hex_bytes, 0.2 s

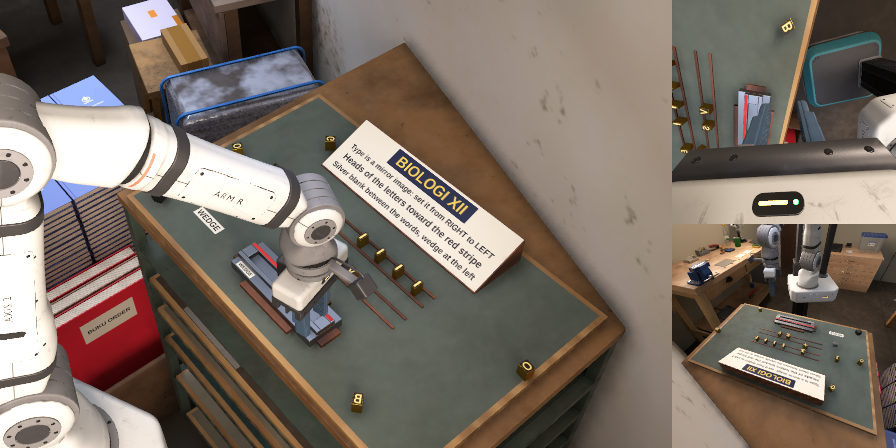R -32 936 662, -1 100 1, -56 0 -83, 32. Camera 1092, 0 75 67, 100 0 0

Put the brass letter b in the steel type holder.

A1A87498E7F48014D2B55
